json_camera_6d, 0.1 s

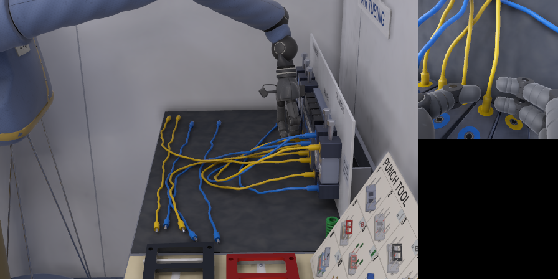R 241 -3 1879, 8 100 4, -7 -4 100, 19, tips 0 -21 158, 15 20 160, -15 20 160. Base. Camera 821, -3 -92 -40
{"arm": {"position": [0.241, -0.003, 1.879], "rotation": [-0.994, 0.084, -0.068, -0.071, -0.039, 0.997], "gripper": 0.019, "thumb": [0.000, -0.021, 0.158], "index": [0.015, 0.020, 0.160], "middle": [-0.015, 0.020, 0.160]}, "base": [0.000, 0.000, 0.000]}

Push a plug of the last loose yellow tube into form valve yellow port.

{"arm": {"position": [0.226, -0.027, 1.883], "rotation": [-0.994, 0.084, -0.068, -0.071, -0.039, 0.997], "gripper": 0.021, "thumb": [0.000, -0.023, 0.158], "index": [0.015, 0.020, 0.160], "middle": [-0.015, 0.021, 0.160]}, "base": [0.000, 0.000, 0.000]}
